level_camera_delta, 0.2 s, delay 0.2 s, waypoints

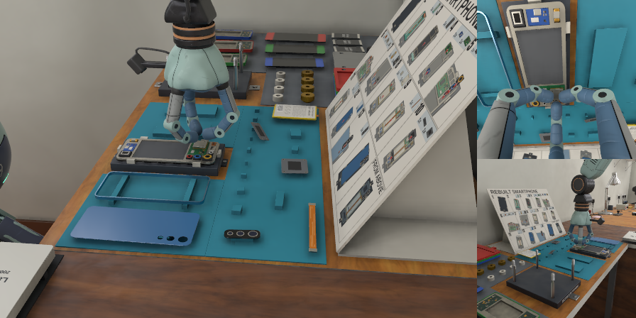R -62 367 752, 0 100 0, 64 0 77, 10, tips 0 -14 133, 11 6 133, -11 6 133. Base. Camera 399, 0 47 88, 100 0 0

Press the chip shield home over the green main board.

R500506500500500500490t500513492i483491488m516491488 B499500500
